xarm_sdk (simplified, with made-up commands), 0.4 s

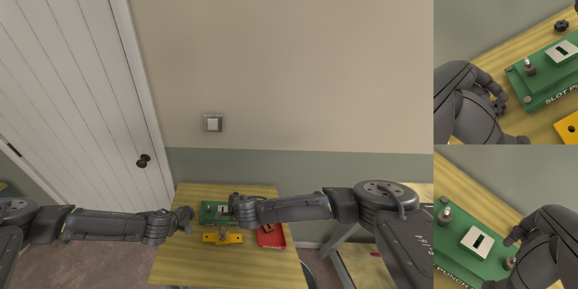R 475 -36 98, 2 14 -99, 100 0 2, 30, tips 13 10 104, 12 68 105, 6 37 62, -9 34 53, -19 33 48. L 435 112 77, 0 -31 -95, -100 1 0, 30, tips 13 -10 104, 13 -68 105, 6 -37 63, -8 -34 55, -18 -33 50. Base. Camera 142 5 672, 81 3 -59, 4 -100 0
right.set_servo_cartesian([475.0, -35.6, 98.2, 178.9, -8.3, 90.3])
right.set_gripper_position(316)
right.move_thumb(12.6, 9.8, 104.2)
right.move_index(12.2, 68.1, 105.4)
right.move_middle(5.6, 36.5, 61.5)
right.move_ring(-8.6, 34.2, 53.3)
right.move_little(-18.5, 33.4, 48.3)
left.set_servo_cartesian([435.2, 112.1, 76.6, -180.0, -18.1, -90.3])
left.set_gripper_position(319)
left.move_thumb(13.0, -9.8, 104.1)
left.move_index(12.7, -68.4, 105.5)
left.move_middle(5.6, -36.9, 62.5)
left.move_ring(-8.1, -34.1, 55.3)
left.move_little(-18.0, -32.9, 50.0)
base.move(0.0, 0.0, 0.0)

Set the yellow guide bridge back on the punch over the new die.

right.set_servo_cartesian([415.8, -72.6, 55.0, 179.8, -17.6, 90.1])
right.set_gripper_position(320)
right.move_thumb(12.6, 10.3, 104.3)
right.move_index(12.2, 68.3, 105.4)
right.move_middle(5.6, 36.6, 61.3)
right.move_ring(-8.6, 34.2, 54.9)
right.move_little(-18.1, 33.0, 49.2)
left.set_servo_cartesian([417.7, 63.7, 49.5, -179.9, -18.1, -90.4])
left.set_gripper_position(322)
left.move_thumb(13.1, -9.5, 104.1)
left.move_index(12.6, -68.7, 105.7)
left.move_middle(5.6, -36.9, 61.8)
left.move_ring(-8.1, -34.2, 54.6)
left.move_little(-17.8, -33.0, 50.1)
base.move(0.0, -0.2, 0.0)
